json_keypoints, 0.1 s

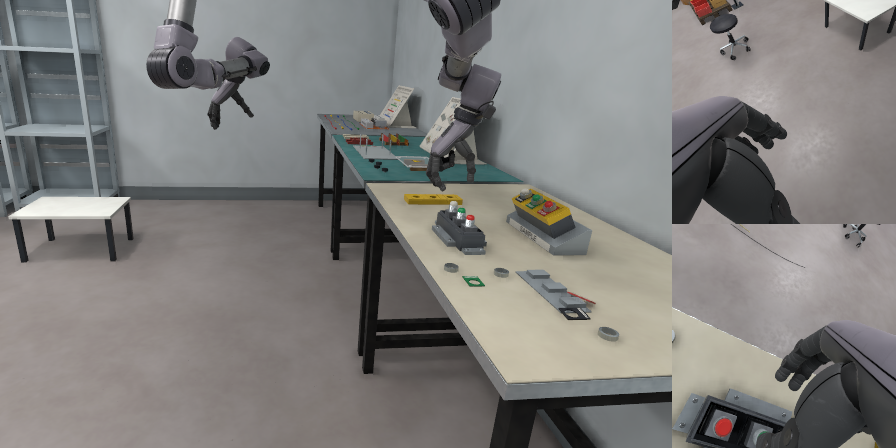R 197 -440 957, 18 -29 -94, -44 83 -34, 51, tips 15 14 124, 23 80 125, 5 80 125, -11 40 66, -27 38 59. L 251 345 1023, 40 -8 -92, 49 -82 28, 96, tips 15 12 123, 26 -105 124, 5 -106 125, -16 -106 122, -40 -102 103. Base. Camera -840 -770 1211, 79 51 -34, 55 -83 4
{"right": {"points": [175.5, -405.3, 1070.0, 213.0, -469.9, 969.5, 181.7, -410.7, 945.1], "thumb": [14.6, 13.9, 124.2], "index": [23.5, 80.0, 125.5], "middle": [5.0, 80.2, 125.4], "ring": [-11.3, 39.8, 65.8], "little": [-27.0, 37.6, 59.5]}, "left": {"points": [203.2, 354.1, 1133.3, 279.1, 296.9, 1039.7, 222.2, 392.6, 1007.1], "thumb": [15.0, 12.0, 123.1], "index": [25.9, -105.4, 124.4], "middle": [5.0, -106.2, 125.3], "ring": [-16.1, -106.4, 121.7], "little": [-39.7, -102.0, 103.2]}, "base": [0.0, 0.0, 0.000]}

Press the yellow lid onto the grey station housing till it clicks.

{"right": {"points": [209.2, -385.0, 1078.9, 250.6, -457.1, 981.3, 220.5, -377.3, 951.4], "thumb": [14.7, 2.9, 124.2], "index": [24.5, 91.0, 125.5], "middle": [5.0, 91.2, 125.4], "ring": [-11.3, 39.8, 65.9], "little": [-27.1, 37.5, 59.6]}, "left": {"points": [203.4, 354.2, 1133.3, 279.2, 297.0, 1039.8, 222.3, 392.6, 1007.1]}, "base": [0.2, 0.0, 0.000]}
